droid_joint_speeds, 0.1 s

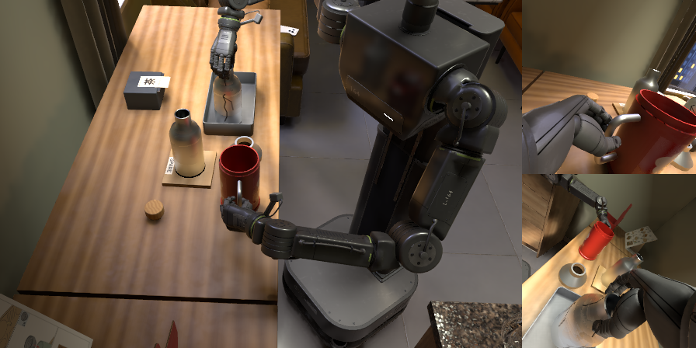R joints 94 125 -97 126 112 -60 -47, 275 -429 201, 0 0 -100, 76 65 0, 43, tips 13 12 105, 18 68 105, 3 68 105, -11 62 102, -23 64 92. L joints 32 20 -41 86 89 -56 10, 479 -55 111, -50 -71 -50, -82 58 0, 12, tips 13 -27 104, 18 -52 105, 3 -51 105, -11 -52 102, -23 -54 91. Torso joints 765. Base. Camera 824 533 964, -39 -55 -74, -83 56 2

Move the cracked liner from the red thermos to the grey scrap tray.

[0.01, -0.04, 0.56, 0.00, 0.22, -0.40, 0.25, 0.24, 0.000, 0.000, 0.000, 0.000, 0.000, 0.000, 0.000, 0.000, 0.000, -0.001, 0.020, 0.000, 0.000, 0.009, -0.009, 0.00, 0.00, 0.00, 0.00, 0.00, 0.00, 0.00, 0.85, 0.000, 0.000, 0.000, 0.000, 0.000, 0.000, 0.000, 0.000, 0.000, 0.000, 0.000, 0.000, 0.000, 0.000, 0.000, 0.000, 0.000, 0.000, 0.00]
